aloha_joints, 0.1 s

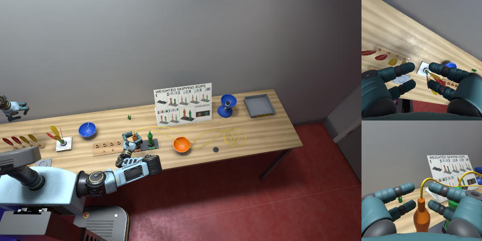R joints 67 63 -124 114 -48 -88 -137, 507 -325 187, 97 -23 7, -23 -97 -2, 21, tips 19 -19 109, 19 19 109, -19 19 109, -19 -19 109. L joints 97 65 -89 90 -88 82 -28, 552 349 302, 25 -10 -96, 57 -79 23, 21, tips 19 18 109, 19 -19 109, -19 -19 109, -19 18 109. Torso joints 770. Base. Camera -272 -568 1541, 54 -3 -84, 0 -100 4
[1.689, 1.142, -1.549, 1.574, -1.534, 1.424, -0.491, 0.19, 0.019, 0.018, 0.109, 0.019, -0.019, 0.109, -0.019, -0.019, 0.109, -0.019, 0.018, 0.109, 1.167, 1.102, -2.157, 1.990, -0.835, -1.536, -2.395, 0.19, 0.019, -0.019, 0.109, 0.019, 0.019, 0.109, -0.019, 0.019, 0.109, -0.019, -0.019, 0.109, 0.770, 0.000, 0.000, 0.000]

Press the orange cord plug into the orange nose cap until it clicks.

[1.689, 1.143, -1.549, 1.576, -1.533, 1.424, -0.491, 0.19, 0.019, 0.018, 0.109, 0.019, -0.019, 0.108, -0.019, -0.019, 0.109, -0.019, 0.019, 0.109, 1.129, 1.138, -2.187, 2.088, -0.895, -1.618, -2.427, 0.19, 0.019, -0.018, 0.109, 0.019, 0.018, 0.109, -0.019, 0.019, 0.110, -0.019, -0.019, 0.110, 0.770, 0.000, 0.000, 0.000]
